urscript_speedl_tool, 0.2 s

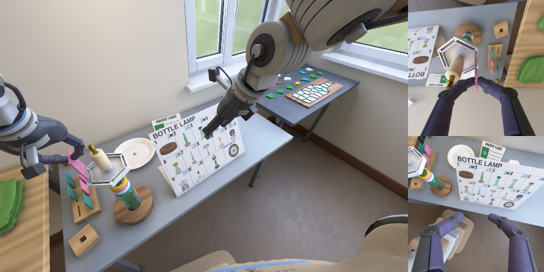R 34 287 313, -29 91 30, 71 0 70, 46, tips 0 -31 146, 0 31 147. L -323 309 235, -16 94 29, -84 3 -55, 0, tips 0 9 145, 0 -7 146. Base. Head -20 45. Camera 677, 0 71 71, 100 0 0

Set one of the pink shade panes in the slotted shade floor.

speedl(in_tool([0.000, 0.000, 0.000, 0.00, 0.00, 0.00]), a=5) # right
rq_move(162) # right
set_thumb([0.000, 0.000, 0.000]) # right
set_index([0.000, 0.000, 0.000]) # right
speedl(in_tool([0.000, 0.000, 0.000, 0.00, 0.00, 0.00]), a=5) # left
rq_move(255) # left
set_thumb([0.000, 0.000, 0.000]) # left
set_index([0.000, 0.000, 0.000]) # left
set_base([0.000, 0.000, 0.00])
set_head([0.00, 0.00])
